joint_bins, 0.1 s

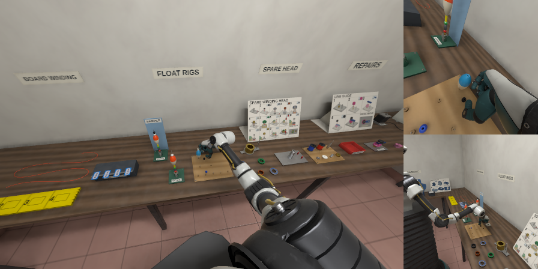R joints 18 31 80 49 -65 -10, 524 -384 39, -3 22 -97, 99 12 0, 17, tips 17 25 107, 17 69 107, 6 44 74, -10 40 66, -22 39 59. Torso joints 378. Base. Head -34 40. Camera 72 -53 707, 62 -42 -66, -56 -83 1

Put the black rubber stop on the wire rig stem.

126 127 128 128 130 127 45 128 128 128 128 128 128 128 128 128 128 128 128 128 128 128 128 128 128 128 128 128
